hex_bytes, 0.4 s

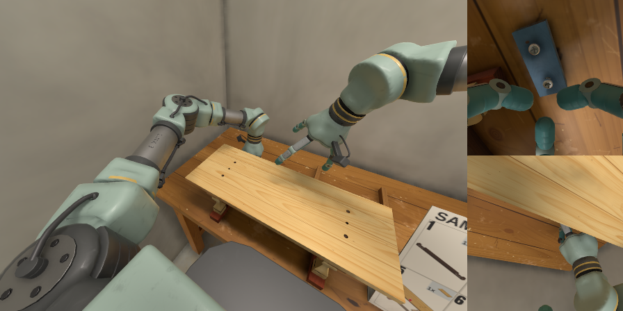R 195 285 353, -19 92 35, -83 -34 45, 142, tips 0 -82 147, 71 41 146, -71 41 147. L 78 516 517, -4 100 -6, 36 7 93, 24, tips 0 20 133, 17 -10 132, -17 -10 132. Base. Head 32 40. Camera 575, 0 65 76, 100 0 0

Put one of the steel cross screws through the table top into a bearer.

80080080080080080000080080080080080080080080080080880B804800800800D50800800800800800800800800800800800800800800
